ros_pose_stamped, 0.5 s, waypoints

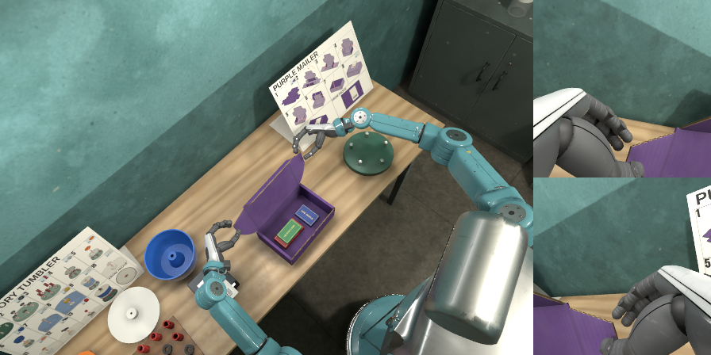R 672 -170 975, -4 91 -42, 100 4 0, 26, tips 15 28 124, 21 68 125, 4 70 125. L 667 172 979, 2 -91 -42, -100 -2 0, 25, tips 15 -27 124, 21 -67 125, 4 -67 125. Base. Camera 240 305 2067, 38 -27 -89, -74 -66 -11
right_pose: {position: {x: 0.6717, y: -0.1702, z: 0.9755}, orientation: {x: -0.583, y: -0.608, z: -0.372, w: 0.389}}
right_gripper: {position: 0.0261}
right_thumb: {thumb_x: 0.0154, thumb_y: 0.0277, thumb_z: 0.1240}
right_index: {index_x: 0.0209, index_y: 0.0681, index_z: 0.1252}
right_middle: {middle_x: 0.0043, middle_y: 0.0696, middle_z: 0.1249}
left_pose: {position: {x: 0.6669, y: 0.1716, z: 0.9785}, orientation: {x: 0.604, y: -0.589, z: 0.383, w: 0.376}}
left_gripper: {position: 0.0251}
left_thumb: {thumb_x: 0.0149, thumb_y: -0.0270, thumb_z: 0.1245}
left_index: {index_x: 0.0207, index_y: -0.0670, index_z: 0.1254}
left_middle: {middle_x: 0.0042, middle_y: -0.0672, middle_z: 0.1255}
base: {forward: 0.0000, left: 0.0000, turn_left: 0.000}

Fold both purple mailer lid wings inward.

right_pose: {position: {x: 0.6698, y: -0.1489, z: 0.9731}, orientation: {x: -0.583, y: -0.608, z: -0.372, w: 0.389}}
right_gripper: {position: 0.0203}
right_thumb: {thumb_x: 0.0154, thumb_y: 0.0293, thumb_z: 0.1238}
right_index: {index_x: 0.0210, index_y: 0.0656, index_z: 0.1247}
right_middle: {middle_x: 0.0044, middle_y: 0.0667, middle_z: 0.1254}
left_pose: {position: {x: 0.6665, y: 0.1498, z: 0.9757}, orientation: {x: 0.606, y: -0.587, z: 0.384, w: 0.374}}
left_gripper: {position: 0.0241}
left_thumb: {thumb_x: 0.0148, thumb_y: -0.0273, thumb_z: 0.1243}
left_index: {index_x: 0.0207, index_y: -0.0664, index_z: 0.1255}
left_middle: {middle_x: 0.0042, middle_y: -0.0663, middle_z: 0.1256}
base: {forward: 0.0002, left: 0.0000, turn_left: 0.000}
